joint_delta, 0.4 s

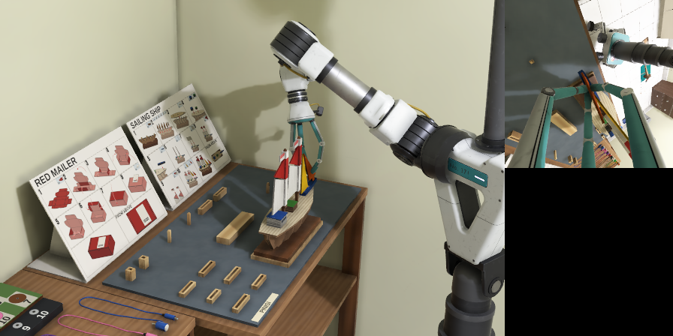R joints 140 34 80 113 43 81 -24, 81 -589 154, 8 43 -90, 38 82 42, 0, tips 0 -6 199, 7 4 200, -5 1 199. Torso joints 307. Base. Camera 1389 1097 1118, -50 -76 -41, -84 55 1

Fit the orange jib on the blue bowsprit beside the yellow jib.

R509499499508514489489517t500514495i477485489m520490490 B500500500
